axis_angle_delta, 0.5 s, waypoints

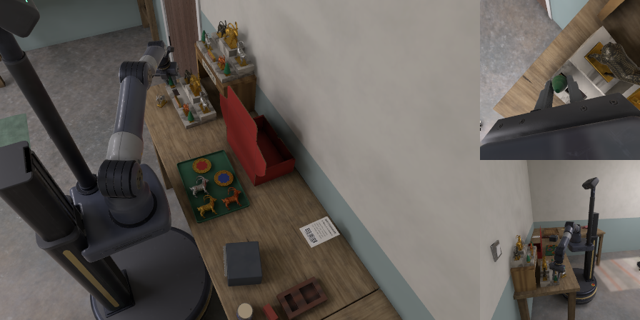R 397 634 51, 19 16 -97, 87 -48 9, 29. Base. Camera 122 -691 1147, 27 55 -79, 91 -42 2

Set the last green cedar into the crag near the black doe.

position: 0.3 -0.3 -0.4; rotation: 0.64 0.77 0.00 5.6; gripper: 0.0
base: 0.0 0.0 0.0
